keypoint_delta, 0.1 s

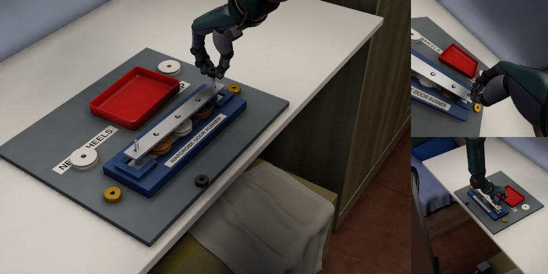R -5 535 811, -2 100 3, -72 -3 70, 14, tips 15 32 124, 24 60 126, 7 62 125. Base. Camera 639, -2 65 76, 100 3 0

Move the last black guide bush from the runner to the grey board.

R507497492491500510510501491t502511497i499494498m500495498 B500500500
